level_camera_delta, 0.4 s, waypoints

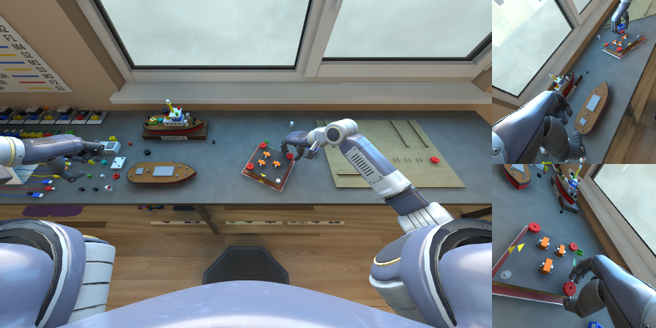R 186 575 414, 1 100 0, -70 1 71, 34, tips 15 22 125, 24 71 125, 6 71 125, -10 40 65, -22 39 58. L -420 401 242, 1 100 0, -48 0 -88, 21, tips 17 -22 107, 17 -72 108, 6 -43 74, -10 -40 66, -21 -39 60. Base. Head 0 57. Camera 633, 0 84 54, 100 0 0

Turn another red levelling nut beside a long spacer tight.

R501499501500402501501t500500500i500499500m500500500r500500501l501499502 L500500500500500500501t500500500i500500500m500500501r500500500l500501499 B500500500
